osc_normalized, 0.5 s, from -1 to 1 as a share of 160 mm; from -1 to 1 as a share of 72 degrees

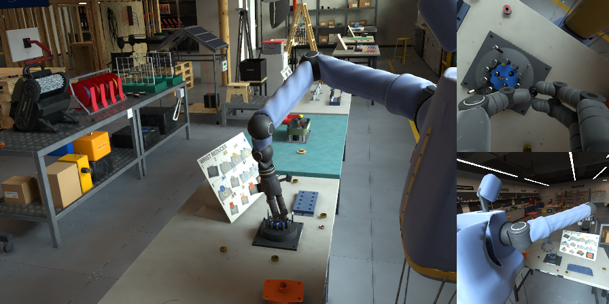R 576 -227 109, -20 -1 -98, -46 88 8, 4, tips 0 -15 158, 15 14 160, -15 9 160. Base. Camera 283 1133 871, 31 -89 -33, -95 -31 -5

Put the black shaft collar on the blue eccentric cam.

[0.107, -0.355, -0.092, -0.059, 0.055, -0.226, 0.98, 0.000, 0.000, 0.000, 0.000, 0.000, 0.000, 0.000, 0.000, 0.000, 0.000, 0.000, 0.000]
